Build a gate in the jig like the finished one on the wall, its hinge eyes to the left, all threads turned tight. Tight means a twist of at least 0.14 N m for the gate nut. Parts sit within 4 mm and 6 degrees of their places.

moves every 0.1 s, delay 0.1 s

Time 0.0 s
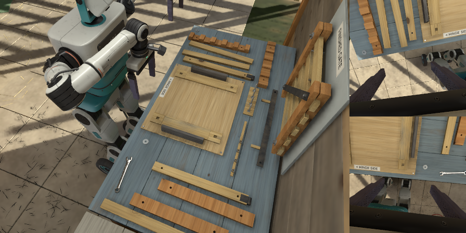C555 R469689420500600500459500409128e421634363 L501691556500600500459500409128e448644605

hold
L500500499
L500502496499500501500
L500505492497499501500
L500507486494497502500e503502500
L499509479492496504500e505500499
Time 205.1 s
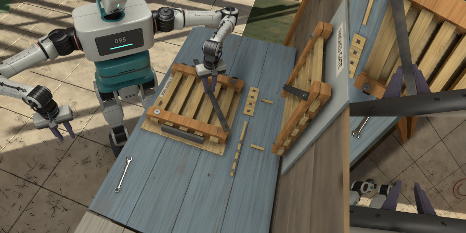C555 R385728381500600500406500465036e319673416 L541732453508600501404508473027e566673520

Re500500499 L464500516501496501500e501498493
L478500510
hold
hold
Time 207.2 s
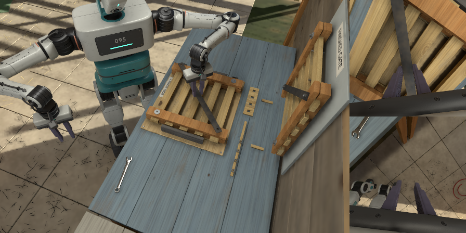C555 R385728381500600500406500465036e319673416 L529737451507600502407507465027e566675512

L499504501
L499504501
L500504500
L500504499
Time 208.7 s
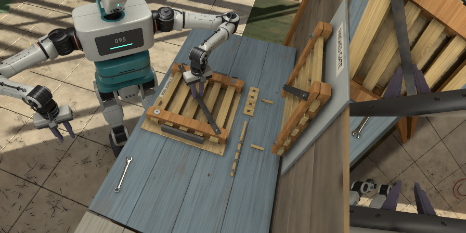C555 R385728381500600500406500465036e319673416 L529740451507600502406507465027e566676512

hold
hold
hold
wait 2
R503501483500501500490 L500491500
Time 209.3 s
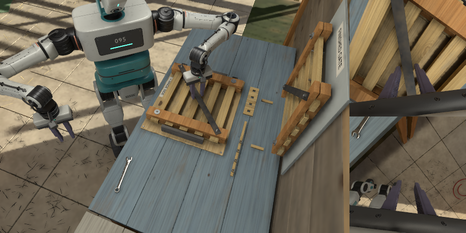C555 R385728381500600500406500465036e319673416 L529740451507600502406507465038e566676512

R506502465500503500500 L502481498
R509503455500506500500 L511477488499500502500
R509504451500509500500 L519478479499500504500
R509503450499510500500 L523481476499499504500
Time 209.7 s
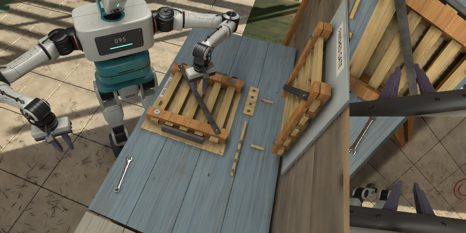C555 R388729366500600501404500471026e326674410 L532732447504600501406505465038e566674512

R509503449499510500500 L522486477499499504500
R509503449499510500500e535496479 L514492486499500502500
R509503450499510500500
R508502453498507500500
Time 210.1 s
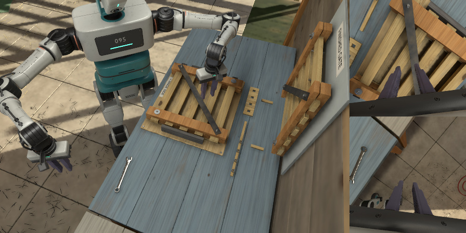C555 R392730344500600501401501486026e340674400 L539727440500600500406500465038e566674509

R507502460498504501500
R504501477
L500500500
R500499498
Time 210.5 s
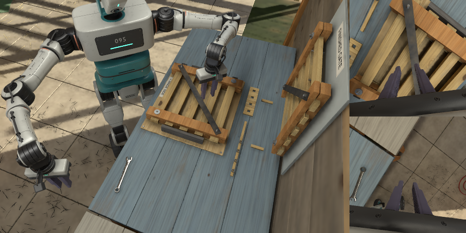C555 R394731330500600501400500492026e356673394 L540727440500600500406500465038e566674509

hold
hold
R500500500 B500500501
B500500508
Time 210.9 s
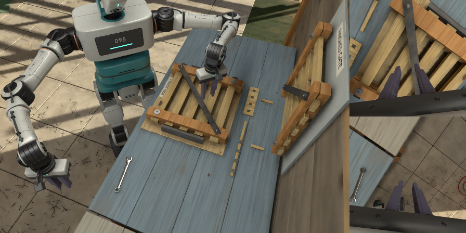C555 R394731330500600500400500492026e356673394 L539727440500600500406500465038e566674509

B500500522
R502500500 B500500538
L501501501 B500500551
R502499501500500500500 L501500501 B500500560
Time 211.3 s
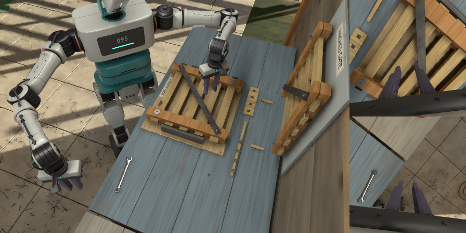C555 R409731328500600500401500483026e362673390 L544727449500600500410500457038e565674518

B500500566
R501500500 L500500501 B500500569
B500500567
B500500562
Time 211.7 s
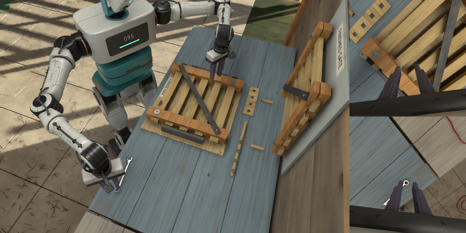C555 R446731328500600500407500463026e387673379 L553727475500600500421500439038e559674545

B500500553
R499500499 B500500541
L500500499 B500500526
R498500499 B500500512
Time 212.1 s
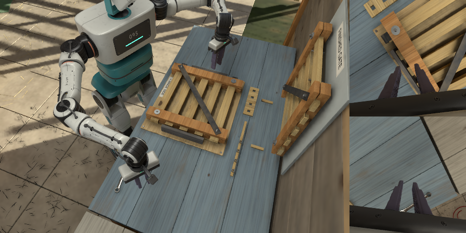C555 R471731333500600500413499450026e408673374 L555727494500600500431500428038e550674567

L500500498 B501500507
B502500515
L500500500 B503500528
L500500502 B505500541
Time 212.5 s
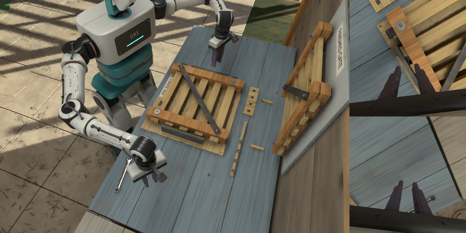C555 R478731334500600500416500446026e413673373 L556727498500600500434500425038e548674571

R501500501 B507500551
B508501559
R501500500 B508501566
R501499501 L501500501 B508501571
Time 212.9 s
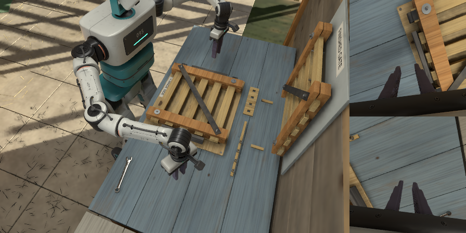C555 R508731343500600500426500433026e435673370 L557727518500600500447500415038e538674587

R501499501 L500500501 B509500574
B509500574
B509501572
B508501569
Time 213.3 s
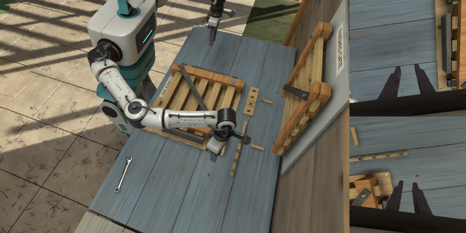C555 R546731363500600500443500418026e468673373 L553727545500600500468500405038e519674607

B508500563
B507500555
B505500546
R499500499 B504500535
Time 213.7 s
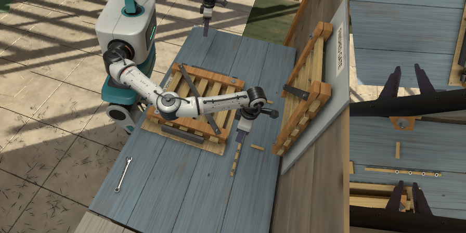C555 R572731385500600500459500409026e495673381 L545727565500600500486500401038e499674621

L500500500 B503500523
B502500511
R499501498 L501500498
R499500499
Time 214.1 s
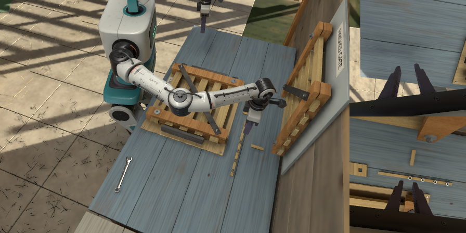C555 R579731393500600500465500406026e505673386 L542727572500600500492500400038e491674625

hold
hold
R499518499
R497535496500501500500
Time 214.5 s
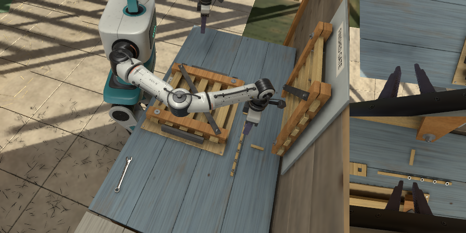C555 R579731393500600500465500406026e505673385 L543727571500600500492500400038e492674625

R497542495
R498540497
R499533499
R500523500
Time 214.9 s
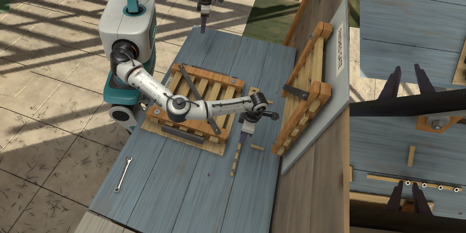C555 R578748392500600500464500407026e503680384 L543727571500600500492500400038e492674625

R500512500
hold
hold
hold
R500500500500500500474
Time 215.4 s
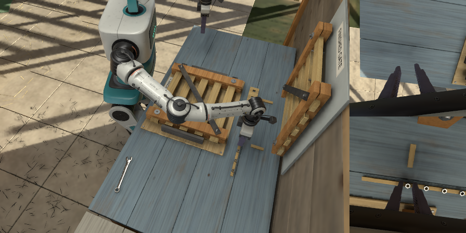C555 R578754392500600500464500407026e503683385 L543727571500600500492500400038e492674625

hold
hold
hold
hold
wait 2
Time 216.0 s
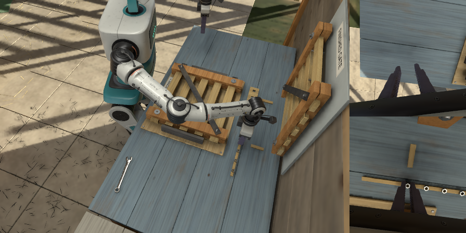C555 R578754392500600500464500407012e503683385 L543727571500600500492500400038e492674625

hold
R500492505500501500500
R500484512500503500500
R500484527500509500500e505492503
R500488542500515500500
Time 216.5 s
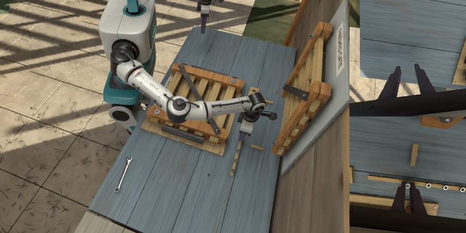C555 R578750395500600500460500408012e503682385 L543727571500600500492500400038e492674625

R501489550500520500500
R501490551501524500500
R501490552501526500500
R500490552501526501500
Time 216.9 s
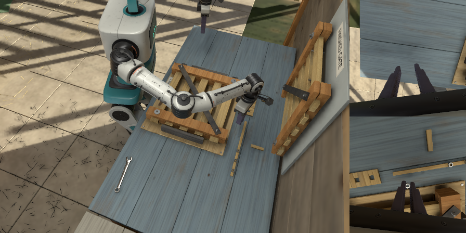C555 R578745417500600500433500426012e507681389 L543727571500600500492500400038e492674625

R501490552501526500500e516496523
R501490551500526500500e514495524
R500490551500525500500e515497528
R501490552501525500500e514497530
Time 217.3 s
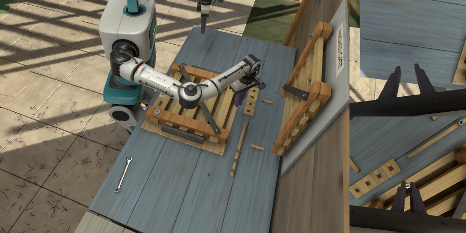C555 R578741440500600499409500458012e514680400 L543727571500600500492500400038e492674625

R501490552501526500500
R501490551500525500500
R501491546500518499500
R500493539500510499500
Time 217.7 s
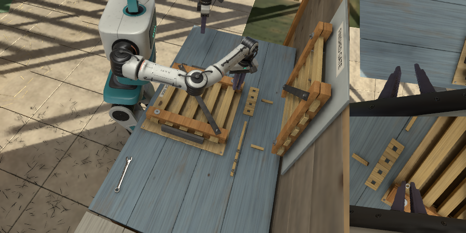C555 R579736464500600500400500493012e520678415 L543727571500600500492500400038e492674625

R500496523501505500500
hold
hold
R500500499
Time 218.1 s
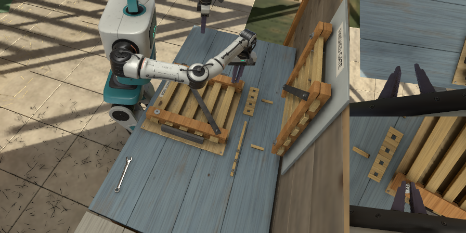C555 R579735472500600500400500500012e522678423 L543727571500600500492500400038e492674625

R500500501
R500501506
R500501511
R500502512
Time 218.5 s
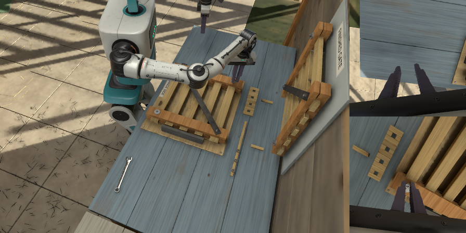C555 R579735473500600500400500500012e522678424 L543727571500600500492500400038e492674625

R500502510
R500502505
hold
hold
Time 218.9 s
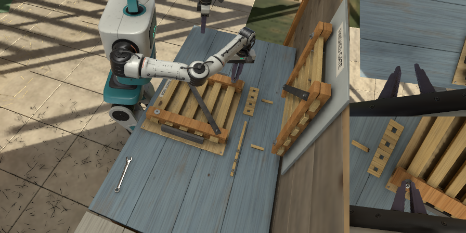C555 R579736477500600500400500500012e523678427 L543727571500600500492500400038e492674625

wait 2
R500501500
R500503499499500500500
R500504499
R500505500
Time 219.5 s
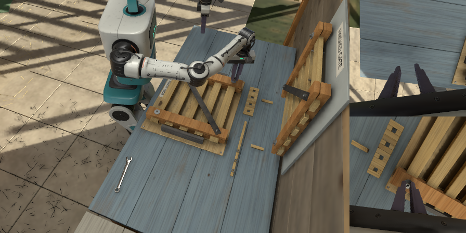C555 R579736477500600500400500500012e523678428 L543727571500600500492500400038e492674625

R500505501
hold
hold
R500501500500500500510
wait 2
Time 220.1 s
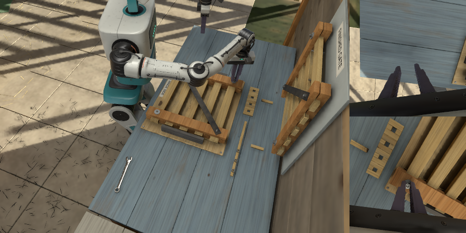C555 R579738477500600499400500500012e523679428 L542727571500600500492500400038e492674625

hold
hold
hold
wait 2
R500491497500499500504
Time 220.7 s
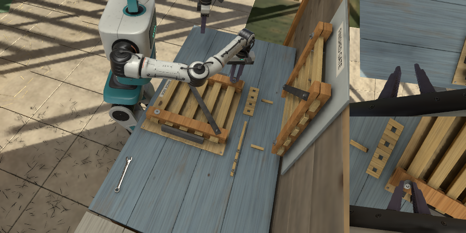C555 R579738477500600499400500500022e523679428 L543727571500600500492500400038e492674625

R499483493500497500500e499489491
R497484479500490500500
R496490466500483500500
R496495461500476500500
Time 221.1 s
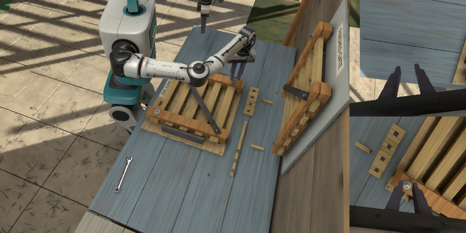C555 R578733472500600499400500493026e522676423 L542727571500600500492500400038e492674625

R495498463500471501500
R495499465500470501500
R495500465500470501500
R496500465500470500500e489496473
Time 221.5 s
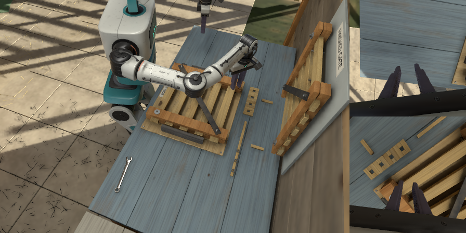C555 R576731456500600500412500453026e519676409 L543727571500600500492500400038e492674625

R496500465499470500500
R495500465499470500500
R495500465500470501500
R496500464500470501500
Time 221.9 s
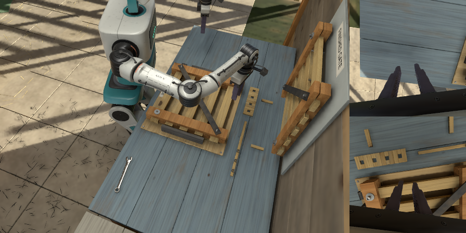C555 R574731440501600500442500419026e513676397 L543727571500600500492500400038e492674625

R496500465499470500500
R496500465499470500500
R496500465500470500500
R495500465500470500500
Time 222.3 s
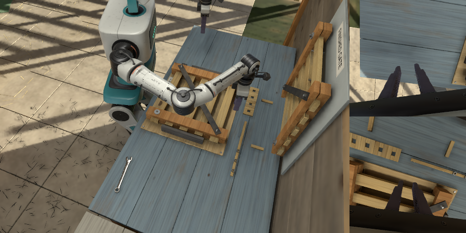C555 R572731424501600500484500401026e507676388 L543727571500600500492500400038e492674625

R495500465499469500500e488494485
R496500465499469500500
R496500464499470500500
R496500464499470500500
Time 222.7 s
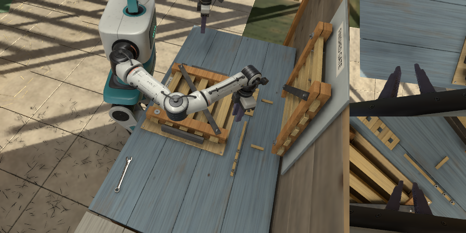C555 R570731408501600500531500405026e501674381 L543727571500600500492500400038e492674625

R496499465500470500500
R495499465500470500500
R495500465499469500500
R496500465499469500500
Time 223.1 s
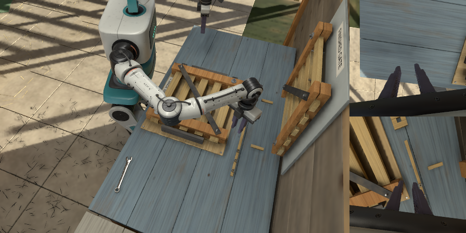C555 R569731394501600500566500425026e495674376 L543727571500600500492500400038e492674625

R496500465499470500500
R496500464499470500500
R496500465499470500500e493495495
R496500465500469500500
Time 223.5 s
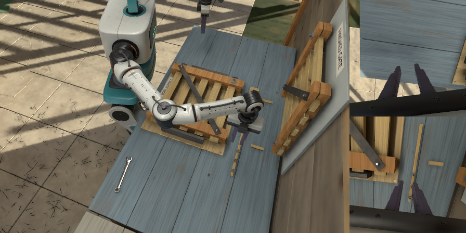C555 R566731377500600500595500468026e492674373 L543727571500600500492500400038e492674625

R496499464500471500500
R495500464499478500500
R495500466499485500500
R498500479499492500500
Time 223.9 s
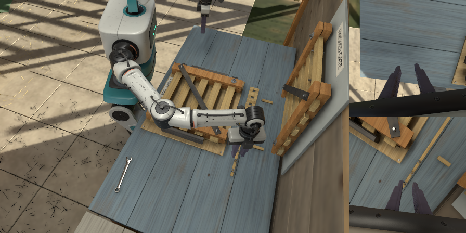C555 R564731361500600500600500508026e490672372 L543727571500600500492500400038e492674625

R500500493
hold
hold
R500518500
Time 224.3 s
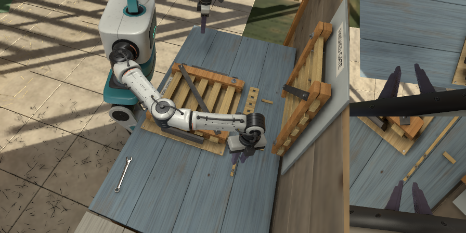C555 R564731355500600500599500516026e491672373 L543727571500600500492500400038e492674625

R500536501
R500543500
R500541500
R500533501e500509501
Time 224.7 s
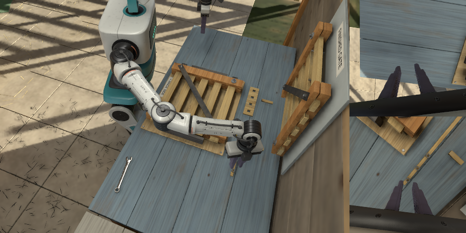C555 R564743355500600499599500515026e490677372 L543727571500600500492500400038e492674625

R500523500
R500511500
hold
hold
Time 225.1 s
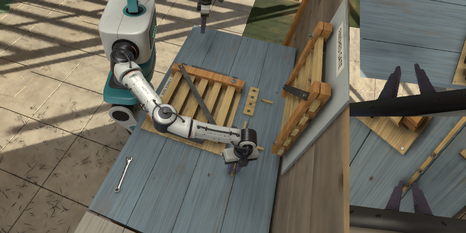C555 R563754355500600499599500515026e491680373 L543727571500600500492500400038e492674625

hold
R500500500501501500474
hold
R500500500500500500500
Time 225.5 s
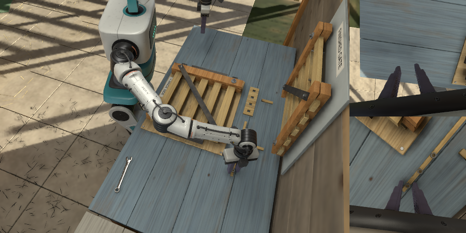C555 R563754355500600500599500514026e491680373 L543727571500600500492500400038e492674625

hold
hold
hold
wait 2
R500489500500499500500 L507501484500495500485
